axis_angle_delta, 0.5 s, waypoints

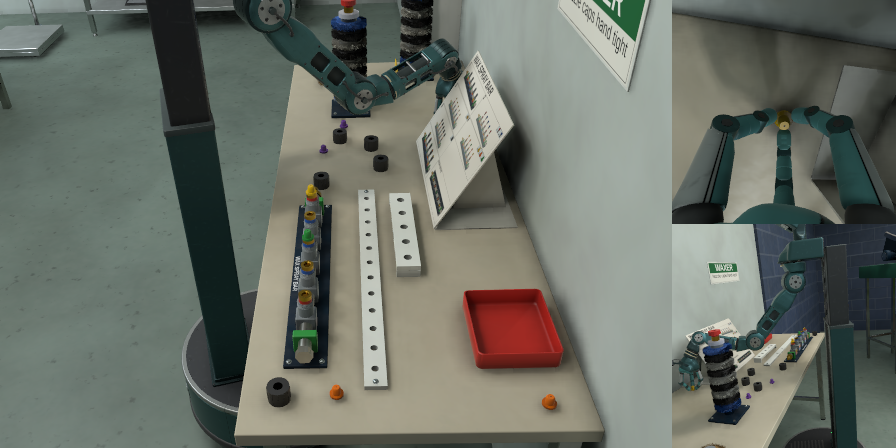R 621 136 23, 11 -8 -99, -62 -79 0, 22, tips 0 -19 152, 17 10 153, -17 10 153. Base. Camera -111 -1436 895, 19 79 -58, 97 -25 -3

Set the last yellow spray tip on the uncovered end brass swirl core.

position: 0.0 0.0 0.0; gripper: 0.0; thumb: 0.0 0.5 0.0; index: -0.7 -0.4 -0.1; middle: 0.8 -0.5 0.0
base: 0.0 0.0 0.0
